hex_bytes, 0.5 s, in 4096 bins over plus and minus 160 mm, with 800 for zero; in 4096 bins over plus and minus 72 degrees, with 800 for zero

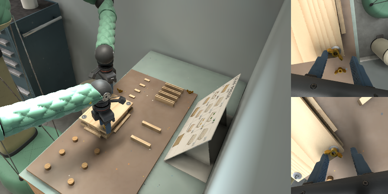R -150 797 647, 0 100 0, 58 0 -82, 48. L -167 796 895, 0 100 0, -58 -1 81, 48. Base. Camera 888, 2 69 73, 100 -3 0

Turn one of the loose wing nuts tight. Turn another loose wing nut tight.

8EC9BC8047FE7F66A19078E49C38047FF80169E9078008007FF
